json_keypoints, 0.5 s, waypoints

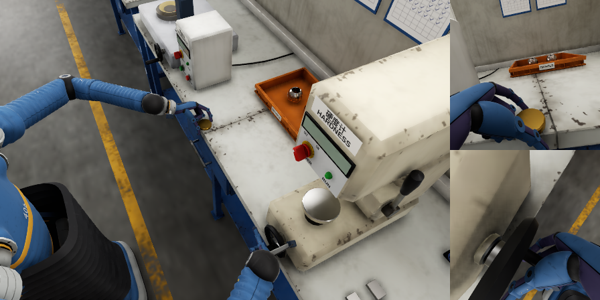R 744 -355 7, 28 83 -48, 0 -50 -87, 45, tips 15 -1 143, 15 84 142, 7 35 81, -8 32 71. L 792 189 3, 38 -50 -78, -92 -31 -25, 38, tips 15 -6 145, 15 -83 142, 6 -35 71, -8 -33 62. Camera 473 -651 1020, 27 54 -80, 89 -45 0
{"right": {"points": [709.9, -454.3, 64.9, 744.0, -338.5, 35.2, 743.8, -371.0, -21.0], "thumb": [15.1, -0.7, 142.6], "index": [15.1, 83.8, 142.0], "middle": [6.6, 34.6, 80.7], "ring": [-8.5, 31.6, 71.0]}, "left": {"points": [745.9, 249.4, 96.1, 764.8, 180.4, -4.7, 818.4, 198.3, 10.2], "thumb": [14.8, -5.7, 145.1], "index": [15.4, -83.4, 142.1], "middle": [6.3, -34.8, 71.4], "ring": [-8.5, -32.9, 61.7]}}

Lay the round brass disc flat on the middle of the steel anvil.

{"right": {"points": [710.2, -459.2, 65.7, 743.1, -343.1, 35.8, 742.9, -375.6, -20.3], "thumb": [15.2, -1.0, 142.2], "index": [15.1, 84.4, 142.1], "middle": [6.6, 35.2, 80.4], "ring": [-9.5, 31.6, 68.0]}, "left": {"points": [743.3, 248.9, 129.5, 768.7, 182.2, 30.6, 808.8, 195.5, 41.5], "thumb": [15.9, -28.3, 146.5], "index": [17.0, -54.6, 136.0], "middle": [6.8, -36.0, 66.2], "ring": [-9.1, -35.3, 58.0]}}
